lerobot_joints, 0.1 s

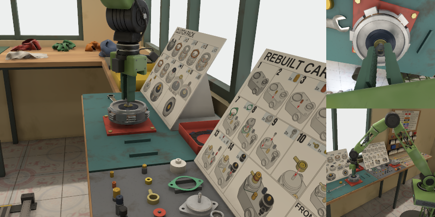R joints -6 36 108 0 36 -163, 809 81 882, 0 0 -100, -19 -98 0, 16. Torso joints 558. Base. Camera 185 -480 1154, 77 54 -33, 58 -81 4
{"j1.pos": -6.2, "j2.pos": 36.2, "j3.pos": 107.7, "j4.pos": -0.2, "j5.pos": 36.2, "j6.pos": -162.7, "grip.pos": 15, "t1.pos": 557.8, "forward.pos": 0.0, "left.pos": 0.0, "turn_left.pos": 0.0}

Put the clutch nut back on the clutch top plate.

{"j1.pos": -6.2, "j2.pos": 36.5, "j3.pos": 107.9, "j4.pos": -0.2, "j5.pos": 35.7, "j6.pos": -162.9, "grip.pos": 0, "t1.pos": 557.7, "forward.pos": 0.0, "left.pos": 0.1, "turn_left.pos": 0.0}
